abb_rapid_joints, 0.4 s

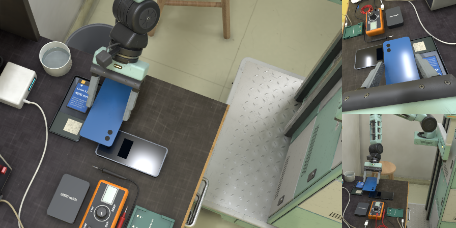R joints -6 66 40 113 -34 -13 144, 568 310 56, 0 72 -69, 100 0 0, 75. Torso joints 681. Camera 354 689 1161, 7 -35 -93, -94 -35 6
MoveAbsJ [-5.7,65.7,39.8,113.4,-34.4,-13.0,143.9], vmax, fine, tool0;
g_MoveTo 75.2;
Set_torso [681.0];

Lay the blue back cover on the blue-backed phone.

MoveAbsJ [-1.3,72.2,45.6,103.7,-38.4,-2.8,141.8], vmax, fine, tool0;
g_MoveTo 73.2;
